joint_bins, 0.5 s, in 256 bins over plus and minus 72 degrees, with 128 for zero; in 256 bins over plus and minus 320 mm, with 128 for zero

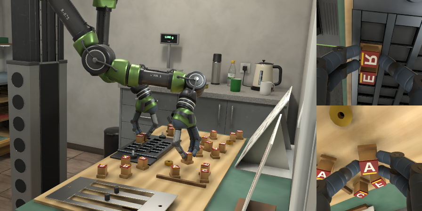R joints -18 29 56 -34 -104 -43, 621 -122 67, 20 -6 -98, 44 90 4, 19, tips 0 -19 145, 12 17 146, -12 17 147. L joints -35 -14 109 -22 -65 -140, 376 52 59, -6 -1 -100, 100 0 -6, 24, tips 0 21 145, 12 -20 147, -12 -20 147. Torso joints 766. Base. Camera 937 -1173 442, -37 91 -19, 92 39 5

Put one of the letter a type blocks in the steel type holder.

122 106 169 149 121 184 8 128 128 128 128 128 128 128 128 128 144 137 128 117 108 150 99 128 132 128 128 123 128 128 123 128 128 128 128 128
